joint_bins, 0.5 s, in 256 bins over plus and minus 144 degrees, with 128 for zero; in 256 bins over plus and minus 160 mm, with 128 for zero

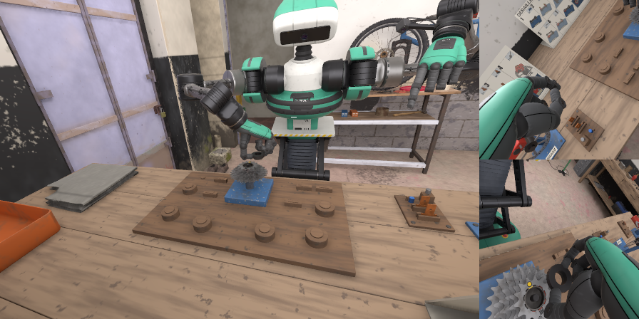R joints 105 41 -94 86 131 -83 -82, 478 -103 138, 0 0 -100, -56 83 0, 19, tips 17 23 106, 17 70 108, 7 45 63, -10 42 56, -22 42 51. L joints 108 94 -66 127 103 -79 12, 395 300 281, 0 -1 -100, -91 42 0, 0, tips 33 -78 94, 29 -110 122, 6 -40 64, -10 -38 59, -22 -37 54. Torso joints 216. Base. Camera 1054 43 421, -85 -31 -43, -29 95 -10

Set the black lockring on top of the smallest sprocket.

128 123 127 121 128 117 112 11 128 128 128 128 128 128 128 128 128 128 128 128 128 128 128 128 128 128 128 128 128 128 0 128 128 128 128 128 128 128 128 128 128 128 128 128 128 128 127 128 128 128
